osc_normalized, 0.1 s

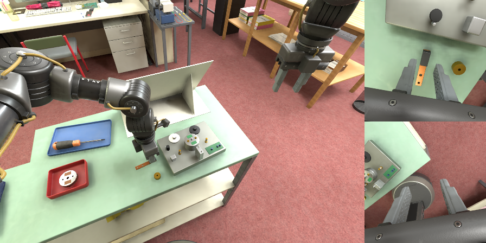R 556 -290 322, 0 0 -100, 0 -100 0, 50. L 471 137 47, 0 0 -100, -87 -49 0, 30. Base. Camera 128 3 649, 65 2 -76, 3 -100 0

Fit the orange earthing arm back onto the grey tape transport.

[0.000, 0.000, 0.000, 0.000, 0.000, 0.000, 0.10, 0.001, -0.001, -0.045, 0.000, 0.000, 0.000, 0.46, 0.000, 0.000, 0.000]
